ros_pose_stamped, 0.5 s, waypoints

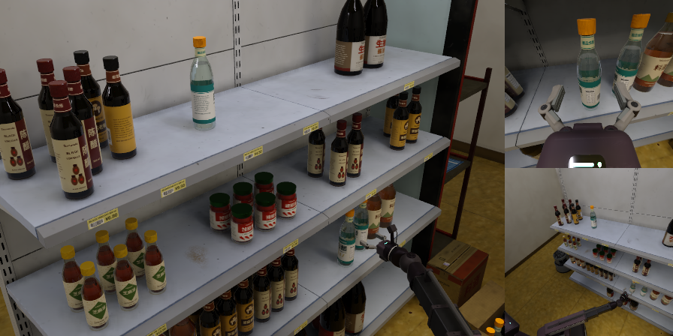R 225 -858 182, 57 -82 -3, -82 -57 1, 70. Camera 645 664 1247, 1 -89 -45, -100 0 -1
pose: {position: {x: 0.2251, y: -0.8575, z: 0.1816}, orientation: {x: 0.635, y: -0.332, z: 0.616, w: 0.327}}
gripper: {position: 0.0700}

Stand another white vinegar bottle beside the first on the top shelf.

pose: {position: {x: 0.2258, y: -0.8580, z: 0.1187}, orientation: {x: 0.630, y: -0.329, z: 0.621, w: 0.330}}
